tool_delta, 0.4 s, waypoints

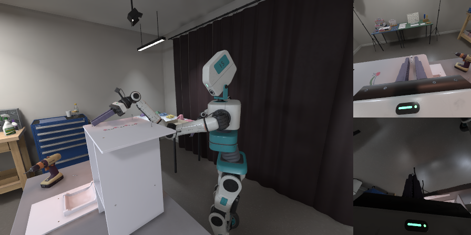R 149 549 1537, -48 87 -13, 8 -10 -99, 2. L -431 177 734, -70 43 -57, -64 0 77, 18. Base. Camera 703, -1 22 98, 100 3 0

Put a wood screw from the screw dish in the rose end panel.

R421468525507492454498 L512498457502503500500 B500500500
